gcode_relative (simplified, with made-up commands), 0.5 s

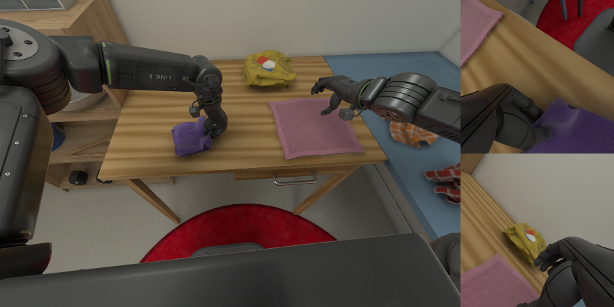R 498 -304 911, 34 7 -94, 92 18 35, 55, tips 13 5 104, 17 73 105, 4 73 105, -10 73 102, -23 74 92. L 494 27 810, 7 52 -85, 12 84 53, 2, tips 16 -31 105, 19 -47 105, 3 -45 105, -10 -41 101, -23 -42 92. Base. Head -6 57. Camera 123 -9 1264, 54 -5 -84, -10 -100 0

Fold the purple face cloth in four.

T1 G91 G1 X0.0 Y0.0 Z0.0 A0.0 B0.0 C0.0 S54.7
T2 G91 G1 X0.0 Y-7.2 Z-0.2 A0.0 B0.0 C-0.2 S0.0
